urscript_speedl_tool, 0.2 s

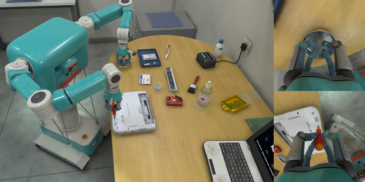R -89 798 709, -1 100 3, -66 -3 75, 17, tips 0 -15 121, 14 0 122, 0 14 122, -16 0 122. L -64 899 1207, 0 100 0, 16 0 -99, 22, tips 0 17 123, 18 0 123, 0 -18 123, -18 0 123. Base. Camera 1674, 2 69 72, 100 -3 0

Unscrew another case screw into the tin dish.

speedl(in_tool([0.002, -0.004, 0.000, -0.01, 0.05, -2.18]), a=5) # right
rq_move(251) # right
set_thumb([0.000, 0.000, 0.000]) # right
set_index([0.000, 0.000, 0.000]) # right
set_middle([0.000, 0.000, 0.000]) # right
set_ring([0.000, 0.000, 0.000]) # right
speedl(in_tool([0.000, 0.000, 0.000, 0.00, 0.00, 0.00]), a=5) # left
rq_move(211) # left
set_thumb([0.000, 0.000, 0.000]) # left
set_index([0.000, 0.000, 0.000]) # left
set_middle([0.000, 0.000, 0.000]) # left
set_ring([0.000, 0.000, 0.000]) # left
set_base([0.000, 0.000, 0.00])
